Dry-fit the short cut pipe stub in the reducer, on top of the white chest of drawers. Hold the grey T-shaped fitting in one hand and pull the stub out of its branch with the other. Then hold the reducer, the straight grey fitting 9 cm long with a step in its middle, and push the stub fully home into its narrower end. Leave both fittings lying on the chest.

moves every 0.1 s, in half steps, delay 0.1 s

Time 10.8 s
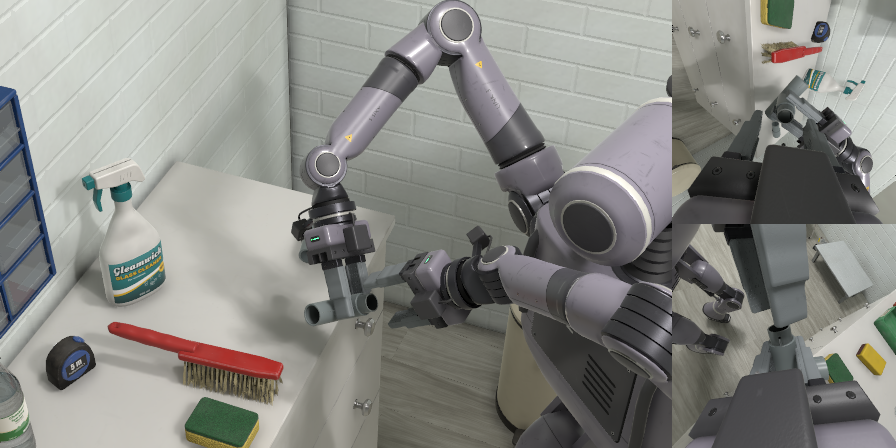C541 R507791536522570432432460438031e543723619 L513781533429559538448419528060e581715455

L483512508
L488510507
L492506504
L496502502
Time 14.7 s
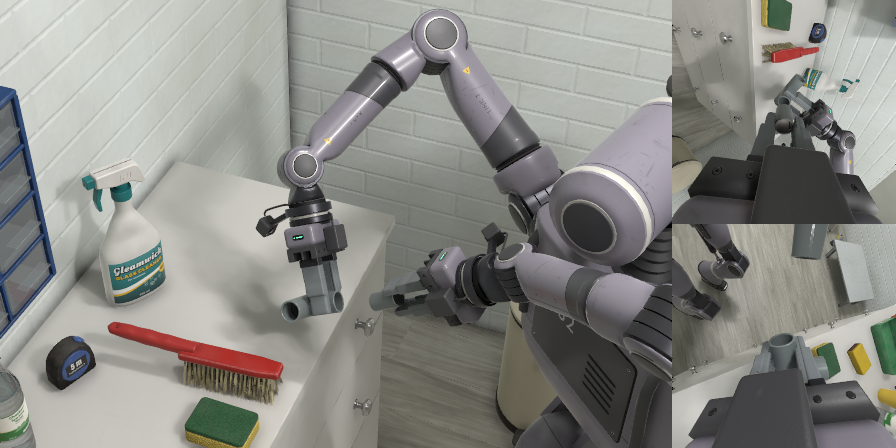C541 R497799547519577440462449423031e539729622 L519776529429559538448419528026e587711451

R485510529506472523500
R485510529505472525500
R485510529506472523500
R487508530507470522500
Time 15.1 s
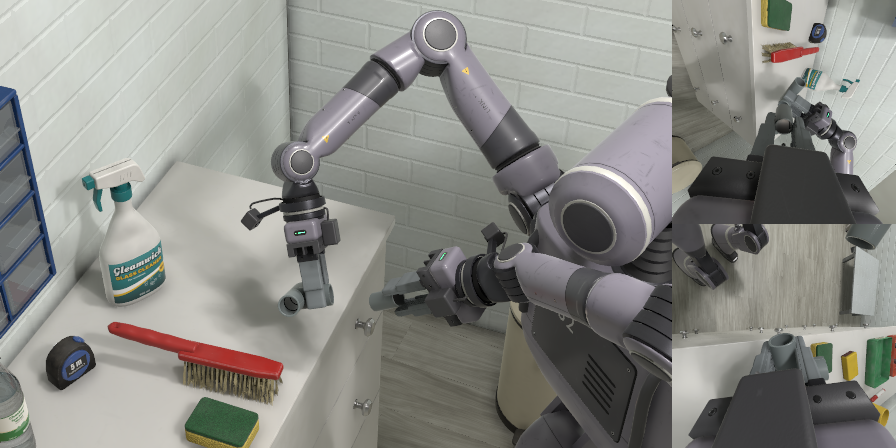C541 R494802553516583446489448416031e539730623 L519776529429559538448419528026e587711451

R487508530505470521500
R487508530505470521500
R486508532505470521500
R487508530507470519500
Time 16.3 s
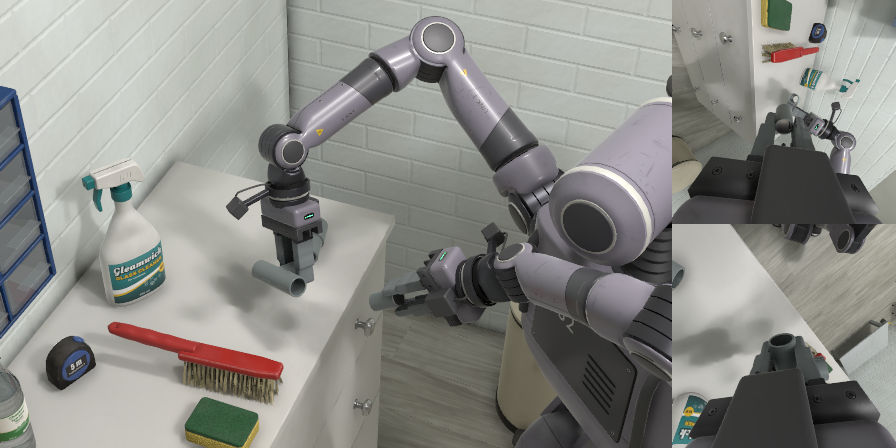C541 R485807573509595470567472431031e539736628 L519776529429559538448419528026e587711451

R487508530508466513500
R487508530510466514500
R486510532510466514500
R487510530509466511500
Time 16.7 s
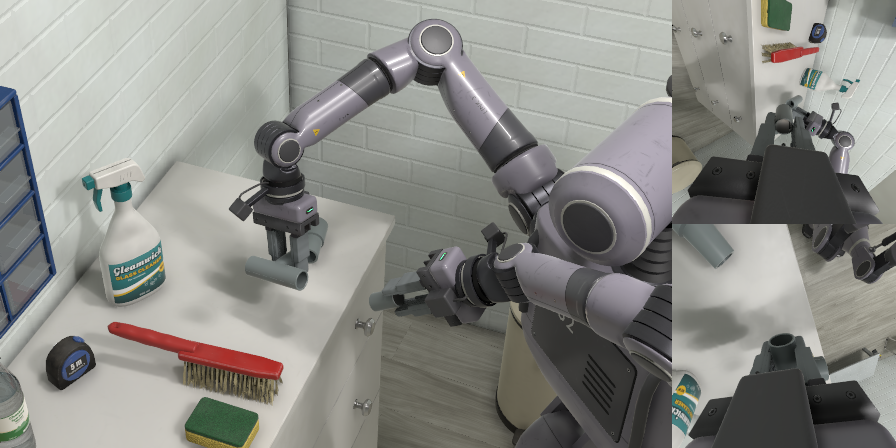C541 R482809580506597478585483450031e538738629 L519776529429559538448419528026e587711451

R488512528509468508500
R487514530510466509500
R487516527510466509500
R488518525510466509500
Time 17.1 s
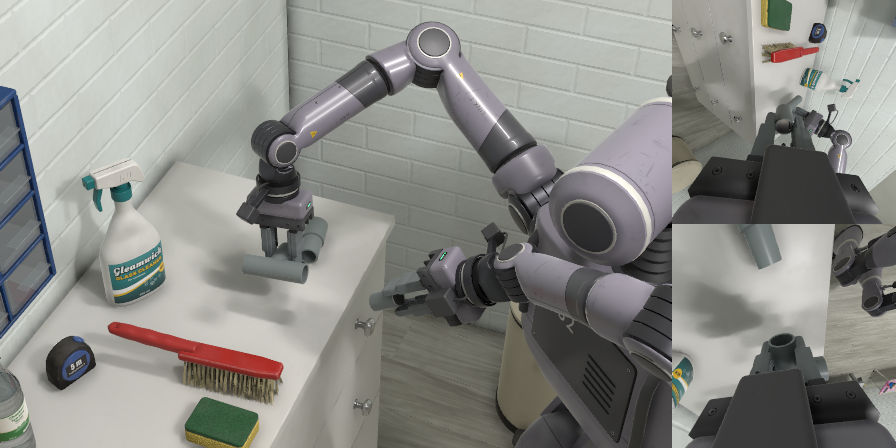C541 R479812587503599486596493473031e537739629 L519776529429559538448419528026e587711451

R489520524512466508500
R490522522510466507500
R492524519511466505500
R493530517511466505500
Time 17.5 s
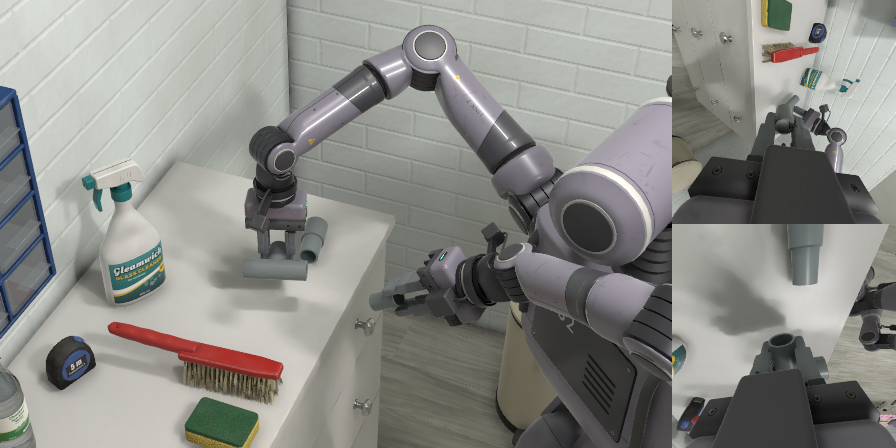C541 R476817592500600494600499499031e536741629 L519776529429559538448419528026e587711451

R495542511509474504500
R496552507505486503500
R498546503502494501500
R500534500
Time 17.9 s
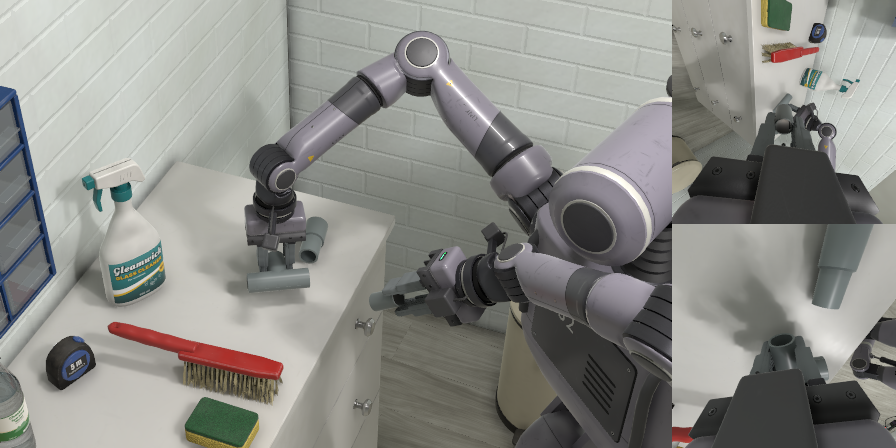C541 R475827594499600500599501516031e533744628 L519776529429559538448419528026e587711451

R500522500
R500514500500500500527
R500508500
hold
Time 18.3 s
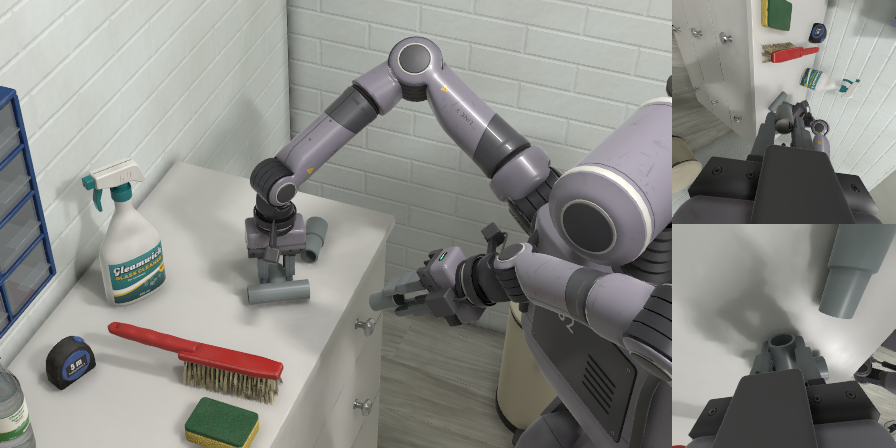C541 R476831594499600500599501516031e532745627 L519775529429559538448419528026e587711451

hold
hold
hold
hold
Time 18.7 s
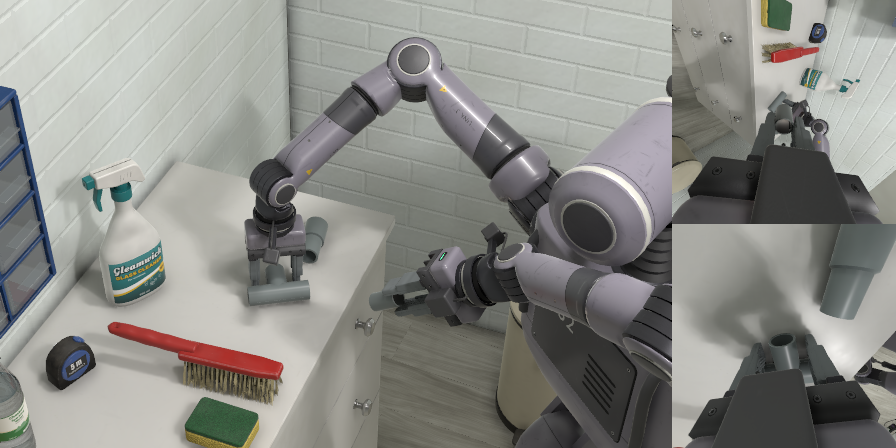C541 R475831594499600500599501516058e532745627 L519776529429559538448419528026e587711451

hold
R500488500
R502472501
R506450506500502500500
R509434516500506500508
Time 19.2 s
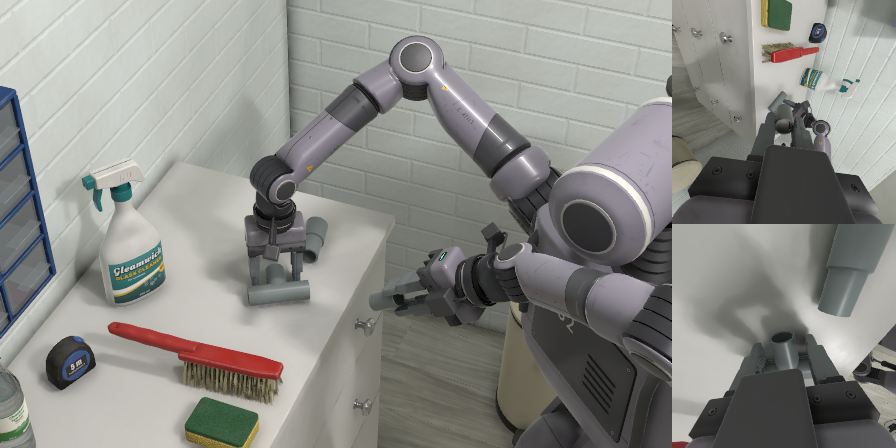C541 R476827594499600500599501516058e534743629 L519776529429559538448419528026e587711451

R523438542500516500500
R537454566499526497500
R547476577499528497500e567512547
R548490578501526498500e566498535
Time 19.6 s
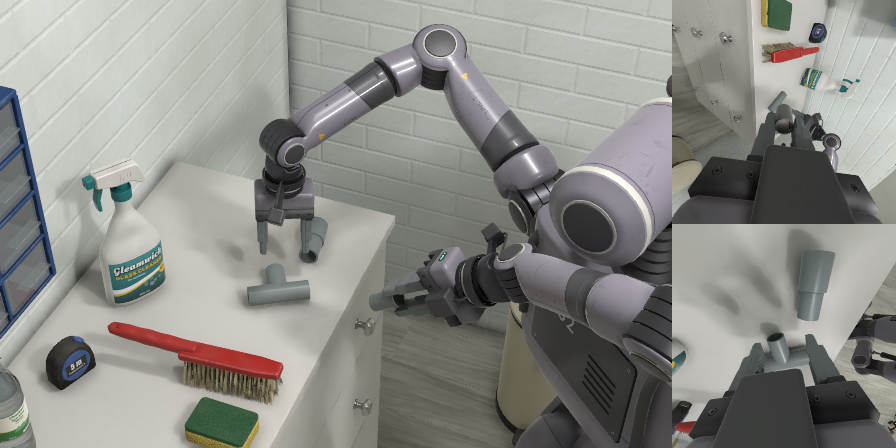C541 R482815605499600499600501502066e547744638 L519776529429559538448419528026e587711451

R544496571501524498500e559484520
R536498561501522498500
R526500544501516498500
R516500530501508498500
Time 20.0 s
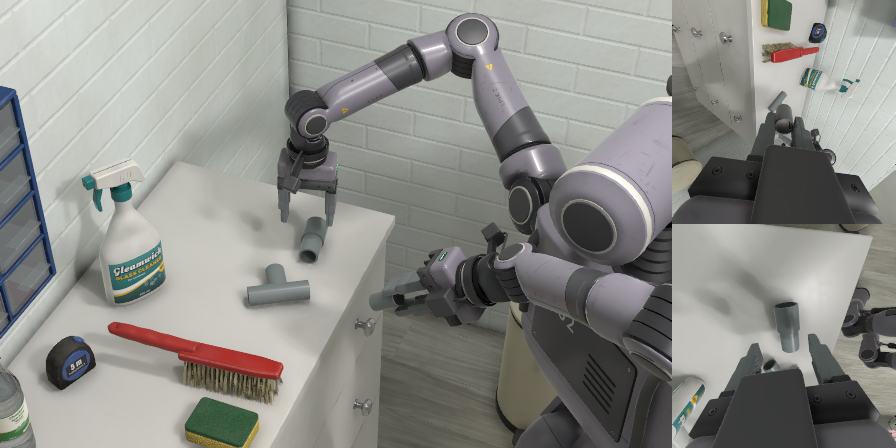C541 R490814619499600500599501485066e558740641 L519776529429559538448419528026e587711451

R509500516501504498500
hold
hold
R500516500
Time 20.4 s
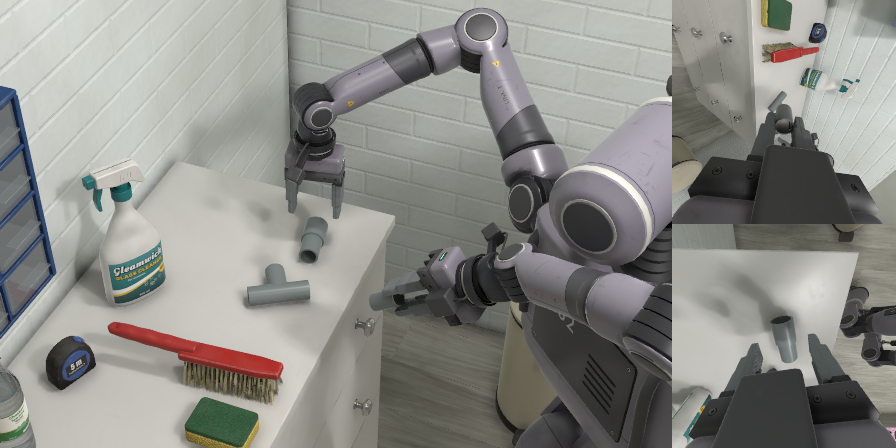C541 R492814622500600500598500482066e559740641 L519776529429559538448419528026e587711451

R500532500
R500548500
R500556500
R500550500
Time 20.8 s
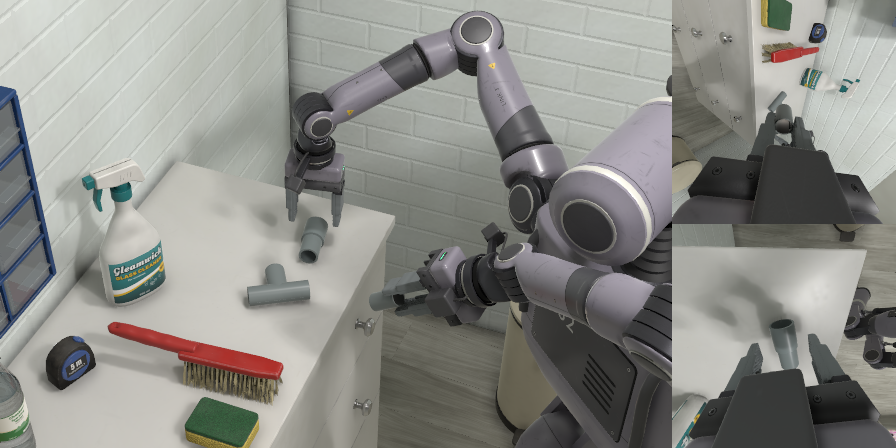C541 R492822622500600500598500482066e556743642 L519776529429559538448419528026e587711451

R500538500
R500526500
R500516500
R500508500
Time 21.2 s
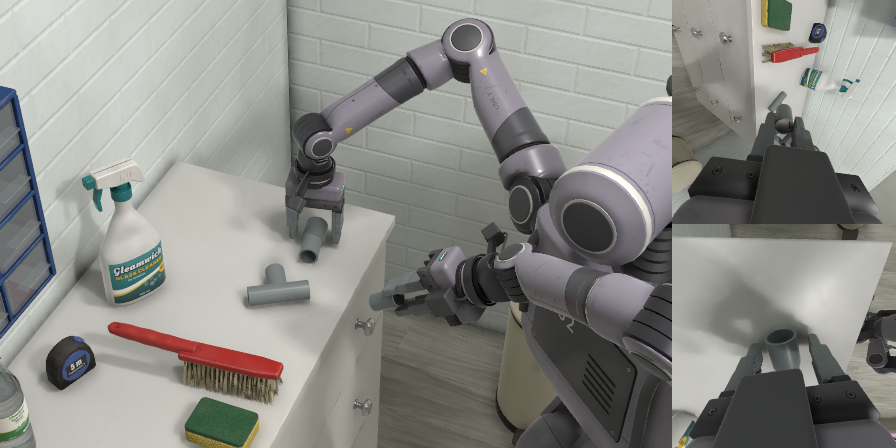C541 R492830622500600500598500482066e555746642 L519776529429559538448419528026e587711451

hold
hold
R500500500500500500460
R500500500500500500460
R500500500500500500460
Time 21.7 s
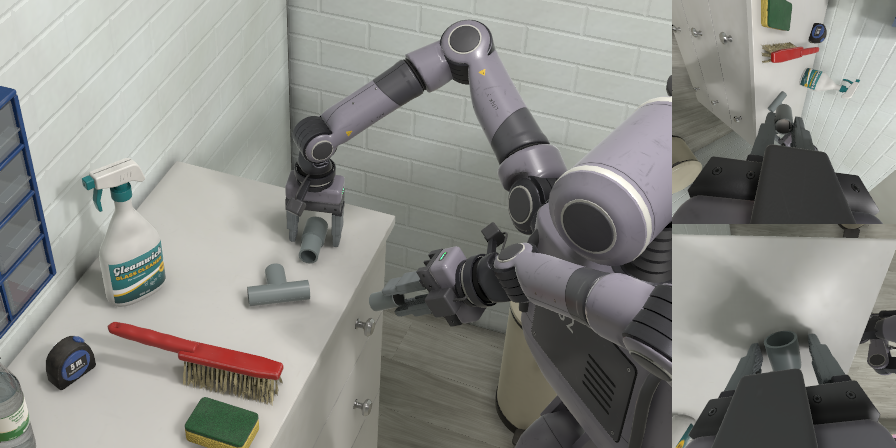C541 R492830622500600500598500482066e555746642 L519776529429559538448419528026e587711451

hold
R500500500500500500460
R500500500500500500490
R500500500500500500490
R500500500500500500490
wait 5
R500492500
R500480500
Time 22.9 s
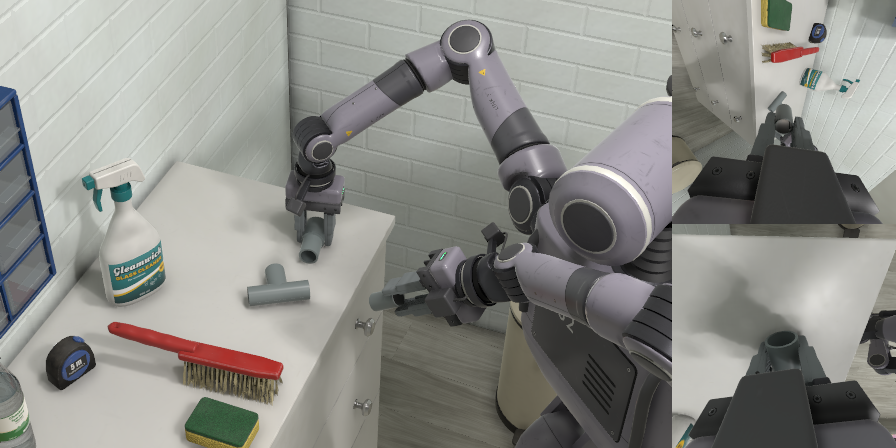C541 R492830622500600500598500482039e555745642 L519776529429559538448419528026e587711451

R500462500
R499448497497498501500
R500438483492490497500
R501438467486480495500
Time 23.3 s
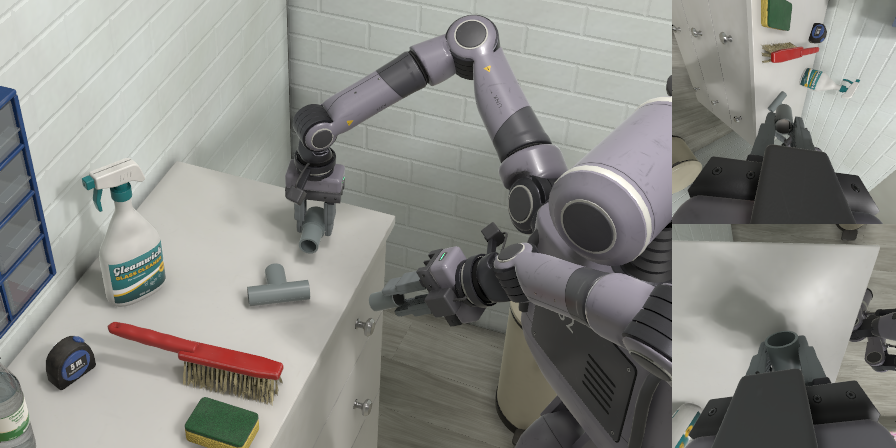C541 R492821621500600499599500484039e557742642 L519776529429559538448419528026e587711451

R500450450483474496500
R499466437481472497500
R499482430478472497500
R499488430477474499500
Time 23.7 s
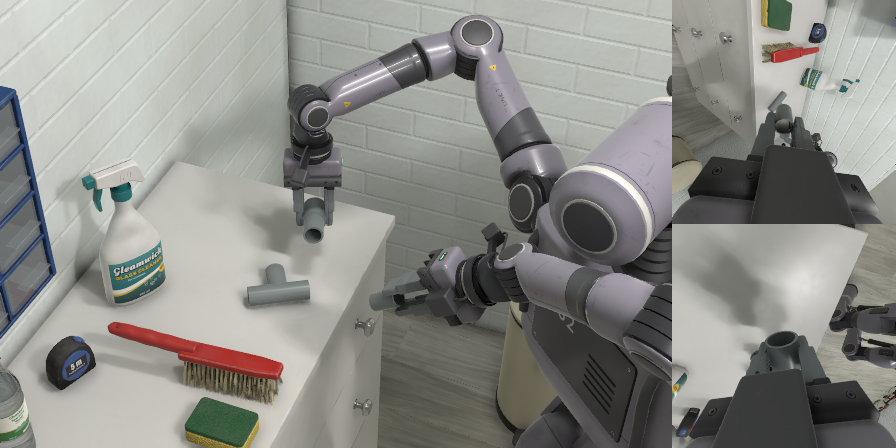C541 R492811609505599486600496504039e555746643 L519776529429559538448419528026e587711451

R500492428477474499500
R499494427478472500500
R497494426477472502500e471548500
R499494427477474502500
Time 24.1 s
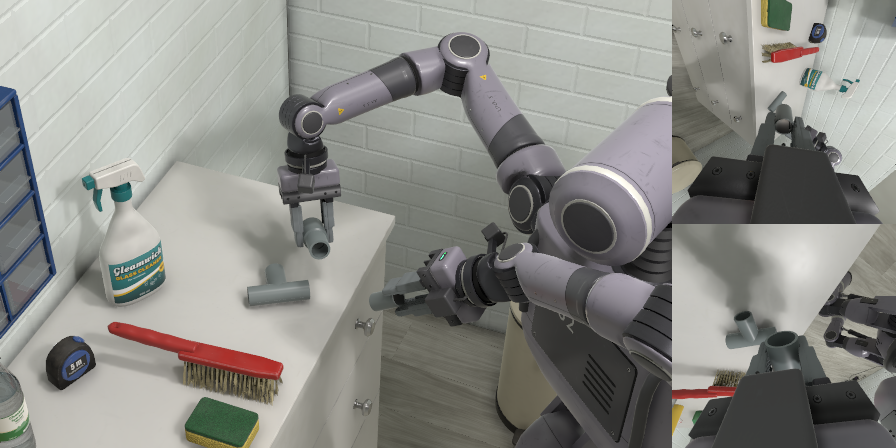C541 R492809593510595470597498525039e549756643 L519776529429559538448419528026e587711451

R499494427476476503500
R498492428475476505500
R497490426476476508500 L499500502498500499500
R497490426476476508500 L499500502498500496500
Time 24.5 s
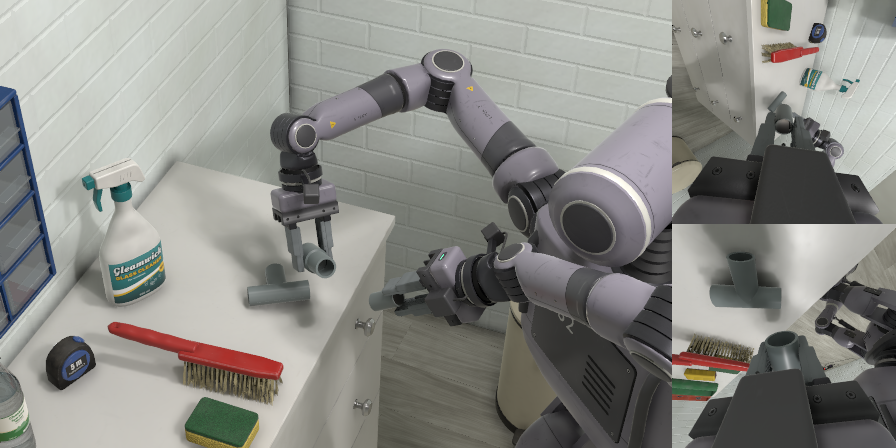C541 R492808577514589456590507543039e543756640 L519775529429559538448419528026e587711451

R497492426476476508500 L497502501496500492500
R499492427474476509500 L497502501494500491500
R499490427473478511500 L496502502493500488500e496498509
R500486428473478511500 L495502504493500488500
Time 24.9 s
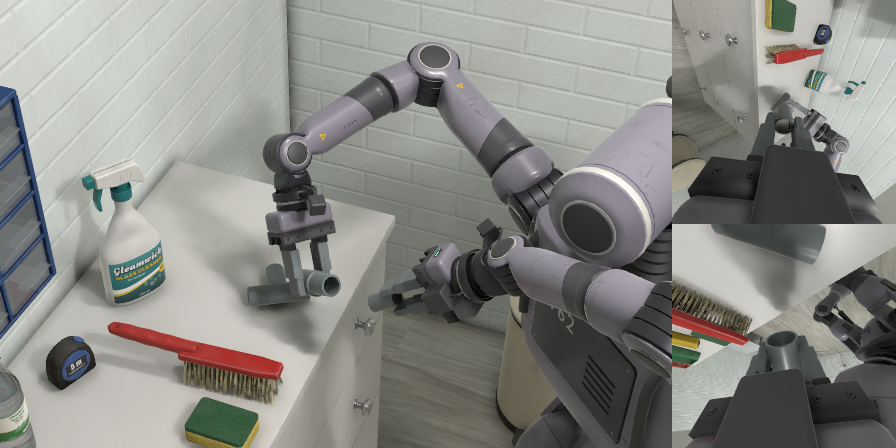C541 R491807561519580443580521556039e537752635 L519776530432564536444423531026e587711453

R505484428475478512500 L493502503495500489500
R512480429475482512500 L496502502495500489500
R523474441483488508500 L496502502496500492500
R530470455492494504500 L495502504
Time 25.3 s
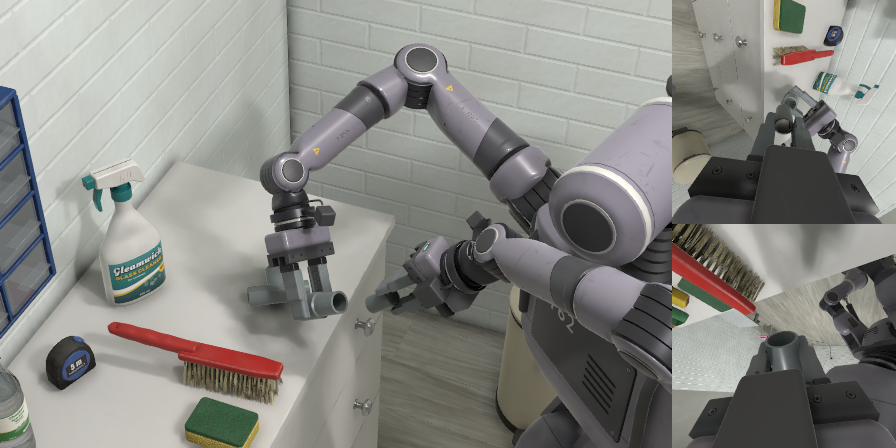C541 R493803545522570432569538562039e533750631 L517776530438571533437430534026e584714453

R526472472
R520480485
R511492495
hold
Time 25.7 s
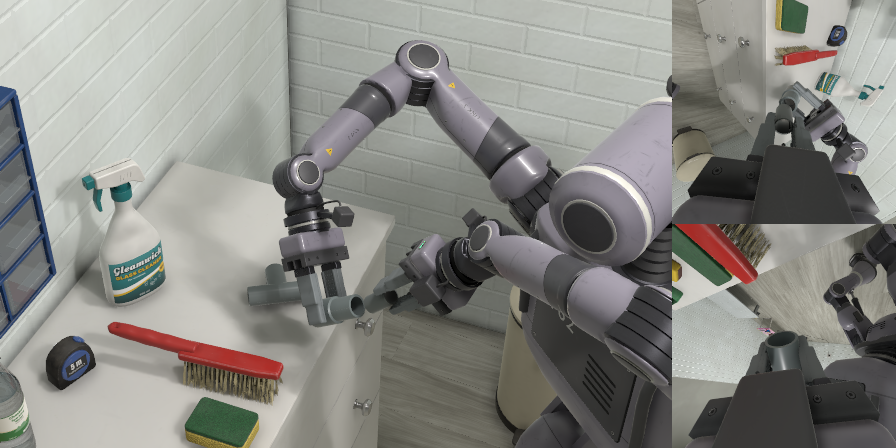C541 R499798540522570432567540562039e534748631 L517777531439572533437430534026e583714453

hold
hold
L492504502
L486508503499500497500
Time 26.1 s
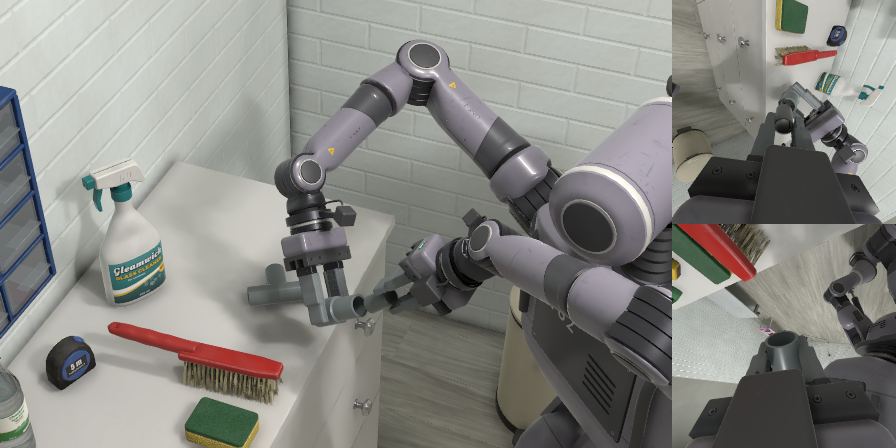C541 R499798540522570432567540562039e534748631 L516777531439572533437430534026e583714453

R500500500 L487510505
L489510505
L492508504
L492506504
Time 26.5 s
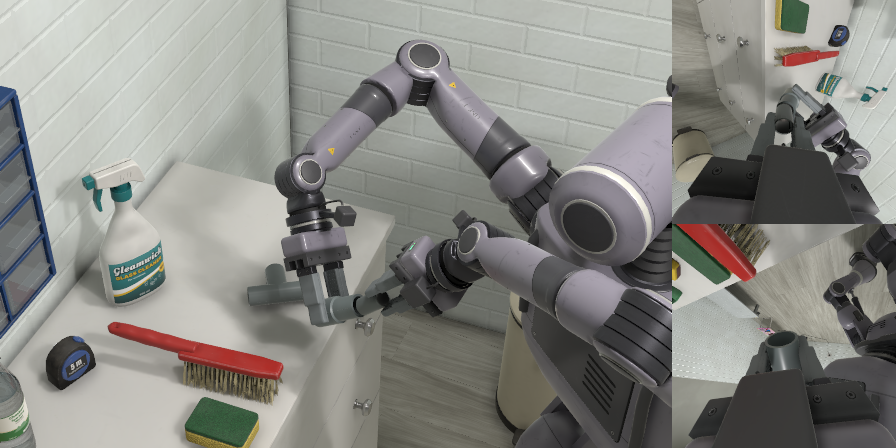C541 R499798540522570432567540562039e534748631 L514779532440573533436431534026e580716455

L492500504502500501500
L492496504502500504500
L493496503503500509500
L494500501507500514500e522482515
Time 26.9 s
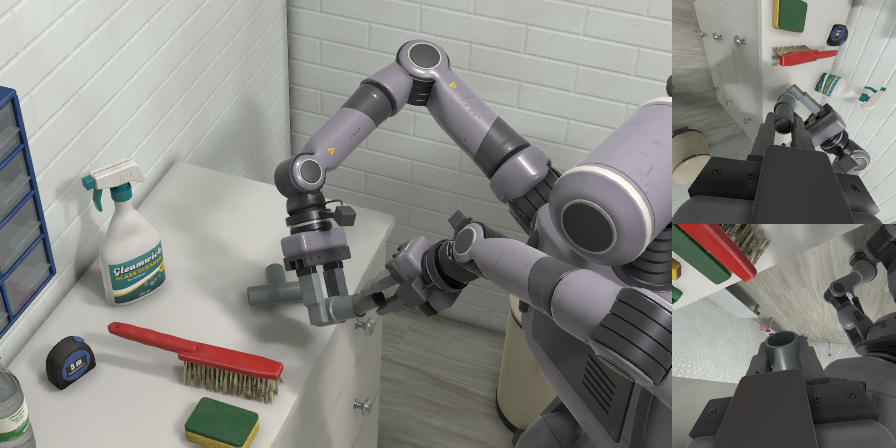C541 R498798540522569431568540562039e534748631 L512779533437570534438429533026e580716456

L496502502510500517500
L497504501508500517500
L496508502505500513500
L493512503506500509500e496502509
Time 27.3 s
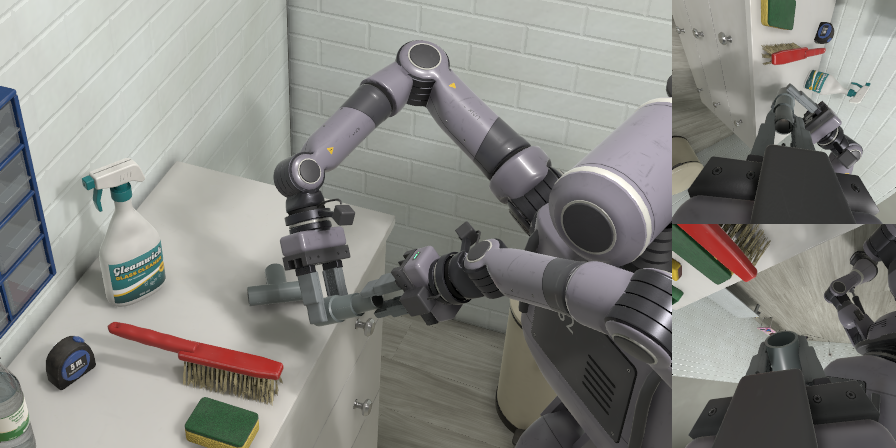C541 R498798540522569431568540562039e534748631 L512780533430561537447421529026e584713459

L489514505
L489514505
L493508503
hold
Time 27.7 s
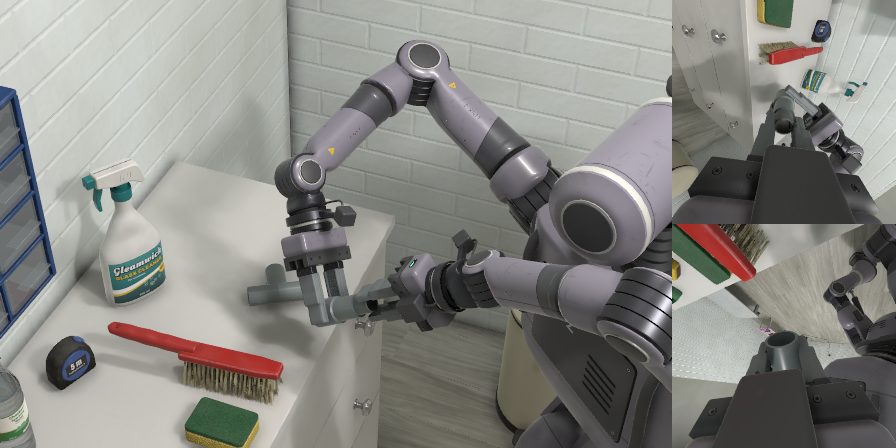C541 R499798540522570432567540562039e534748631 L510783534429559539448419528026e582714460

hold
R500498500 L495506504
R501498498 L488512507
R505494496 L486512507
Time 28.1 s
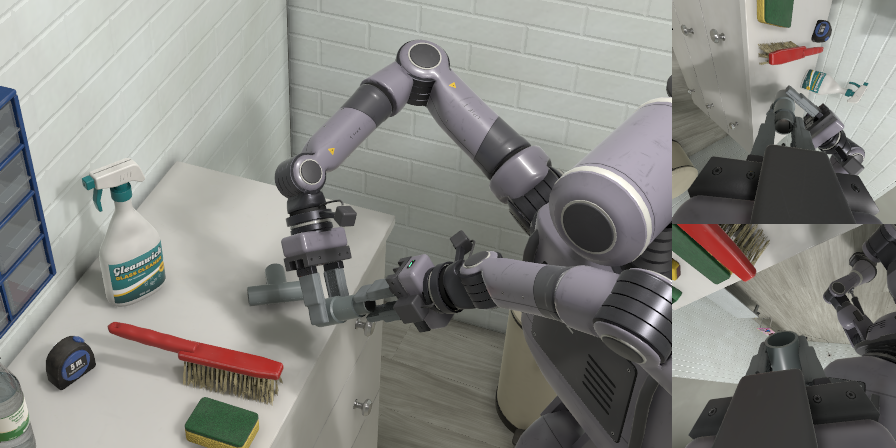C541 R499798540522570432567540562039e534748631 L509784535429559539448419528026e581715461

R511490495498500499500 L488510507
R521482490 L484514509
R527478485 L481518511
R527480485 L481520511
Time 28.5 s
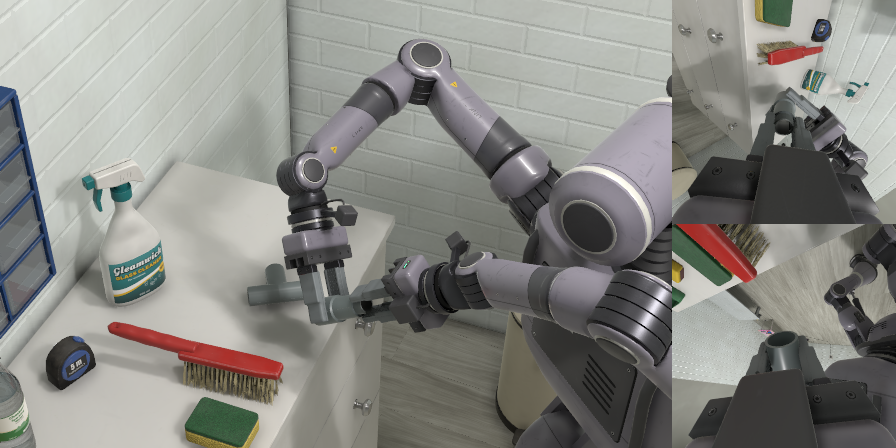C541 R499797540520571432568540561039e535748631 L508784535429558539449419528026e580716462

hold
hold
hold
R518488488 L487514505
R511494491 L493510503
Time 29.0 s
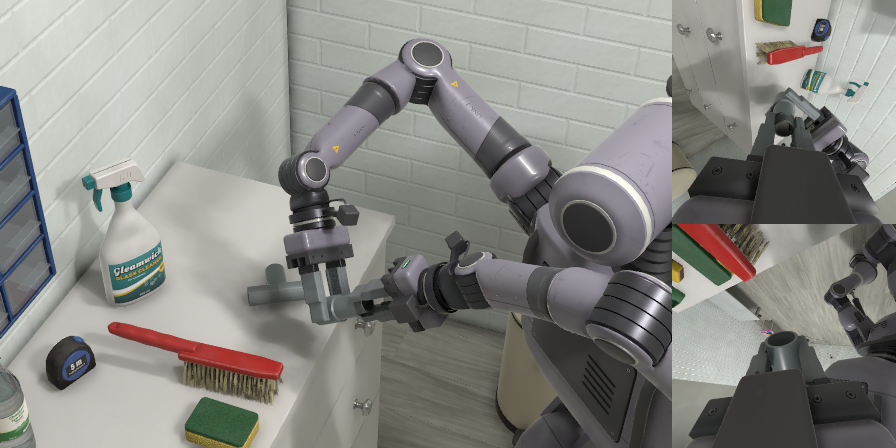C541 R499797540520571432568540561039e535748631 L508784535429559539448419528026e580716461

R503498495 L497506501
R497502501 L501502498
R496502502 L504498498
R496504502
